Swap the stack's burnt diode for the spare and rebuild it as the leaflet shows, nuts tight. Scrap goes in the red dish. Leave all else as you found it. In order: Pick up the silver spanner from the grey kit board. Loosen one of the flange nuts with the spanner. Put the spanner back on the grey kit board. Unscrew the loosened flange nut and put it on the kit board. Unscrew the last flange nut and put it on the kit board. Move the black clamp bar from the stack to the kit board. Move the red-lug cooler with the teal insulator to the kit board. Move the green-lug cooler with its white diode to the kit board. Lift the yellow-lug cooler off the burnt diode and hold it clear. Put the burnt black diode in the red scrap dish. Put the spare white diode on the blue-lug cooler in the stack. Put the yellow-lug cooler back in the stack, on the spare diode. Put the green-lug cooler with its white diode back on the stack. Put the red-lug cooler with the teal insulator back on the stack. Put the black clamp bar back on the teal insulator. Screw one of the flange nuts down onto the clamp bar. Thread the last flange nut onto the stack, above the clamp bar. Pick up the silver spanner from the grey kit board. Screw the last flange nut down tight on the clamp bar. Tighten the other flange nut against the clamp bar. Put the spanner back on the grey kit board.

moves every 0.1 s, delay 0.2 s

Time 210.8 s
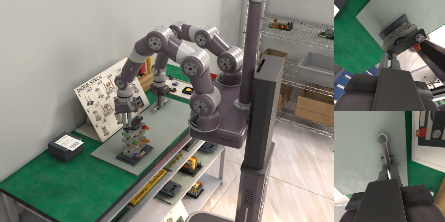C533 R490825756503600498417503555013e514705737 L454777641500600500600500499012e493665624

L501502499500557500500
L502502499500557500500
L502502499500557500500
L502502499501557500500
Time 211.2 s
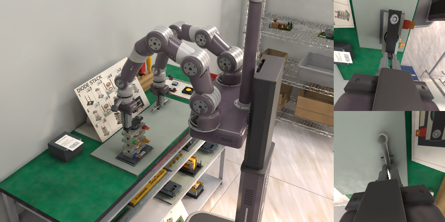C533 R490825756503600498417503555013e514705737 L454777641500600500566500425012e493665624

L502502499501557499500
L502502499500553499500
L502502498500533500500
L502502498500512500500
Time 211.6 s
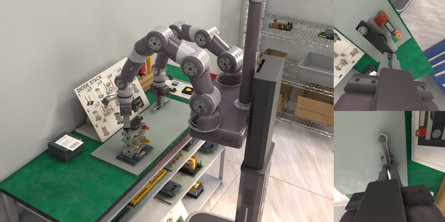C533 R490825756503600498417503555013e514705737 L454777642500600500491500400012e493665624

hold
hold
R501488499 L502502498500501499511
R501477498501499501500 L502502498500497499500
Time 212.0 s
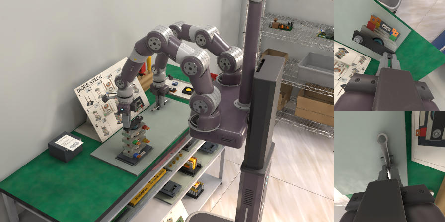C533 R490825756503600498417503555013e514705737 L454777642499600500481500402012e493665624

R504466491501490501500 L501501499500478500500
R508460482501480501500 L501499499500457500500
R513459471500475501500 L501499499500448500500
R517462463500473500500 L501499499499446500500
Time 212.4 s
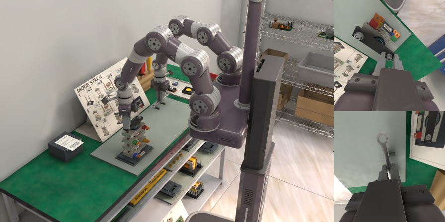C533 R491812752501600500410501543013e517692733 L454778641500600500512500401023e493665624

R519465458500472500500 L501499499499446500500
R520466457499472499500 L501499499500445501500
R520466457499473499500 L501499499500445501500
R519467457499473499500 L501499500500446500500
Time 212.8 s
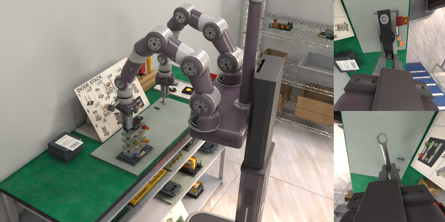C533 R499797736500600501400500504013e523675722 L454778641500600500580500440023e493665624

R519467457499473499500 L501499500500446500500
R518469460499475499500 L500499499500446500500
R515476468499480500500 L501499499500446500500
R511483478499486500500 L501499500500446500500
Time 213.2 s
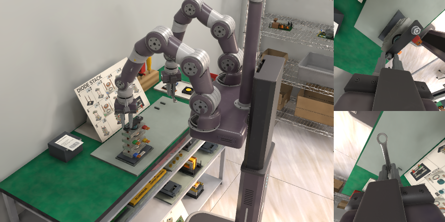C533 R507783719500600501406500466013e532661708 L454778641500600500599500516023e493665624

R506491489499493499500 L501499501499446500500
L500499501499446500500
L501499500500445500500
L501499499500445500500
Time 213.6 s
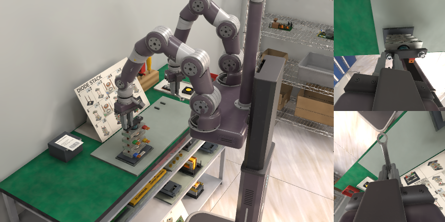C533 R509779713500600500411501454013e536657704 L454778641500600499557501582023e493665625

L502499499500446500500
L501499499500446500500
R501499499 L501499500500446500500
L501499500500446500500
